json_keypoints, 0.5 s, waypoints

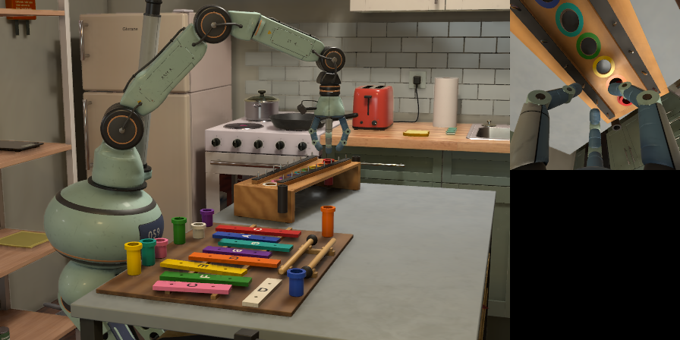R 500 254 146, 0 1 -100, -21 98 1, 46, tips 0 -31 147, 27 16 147, -27 15 146. Base. Camera 1011 -1837 483, -33 93 -19, 94 33 -1
{"arm": {"points": [500.2, 253.2, 265.9, 506.8, 221.8, 145.8, 493.1, 285.9, 146.1], "thumb": [0.0, -30.8, 146.6], "index": [26.8, 15.6, 146.6], "middle": [-26.6, 15.1, 146.2]}, "base": [0.0, 0.0, 0.000]}

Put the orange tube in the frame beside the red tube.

{"arm": {"points": [547.3, 57.3, 267.1, 553.9, 25.3, 147.0, 540.1, 89.6, 147.1], "thumb": [0.0, -30.9, 146.5], "index": [26.6, 15.6, 146.6], "middle": [-26.7, 15.3, 146.1]}, "base": [-0.1, 0.0, 0.000]}
